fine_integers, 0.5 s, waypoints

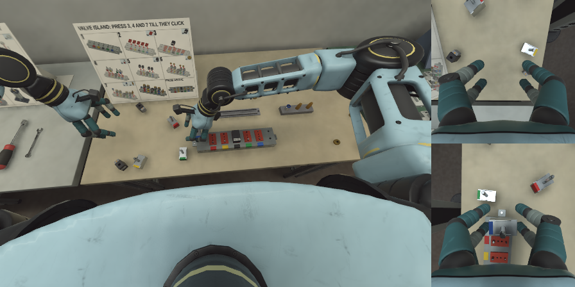R 366 56 108, -2 44 -90, 100 7 1, 40, tips 19 -28 131, 19 28 131, -19 30 131, -19 -31 132. L 388 320 165, 0 -22 -97, -100 0 0, 61, tips 19 38 131, 19 -38 131, -19 -38 131, -19 39 131. Base. Camera 112 -4 570, 39 -4 -92, -9 -100 0
36567,5604,10816,-18964,-20374,-4467,3951,1857,-2817,13121,1857,2754,13112,-1857,3047,13148,-1857,-3090,13154,38775,31995,16451,20986,-21094,2420,6062,1856,3845,13125,1857,-3837,13078,-1857,-3819,13074,-1857,3858,13088,0,0,0

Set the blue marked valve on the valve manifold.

36238,-11213,10664,-19541,-19977,-4418,3982,1857,-2833,13125,1857,2843,13134,-1857,1605,12796,-1857,-1625,12844,38759,32010,16447,20994,-21103,2403,6059,1856,3815,13120,1857,-3865,13079,-1857,-3764,13077,-1857,3888,13090,8,19,-1
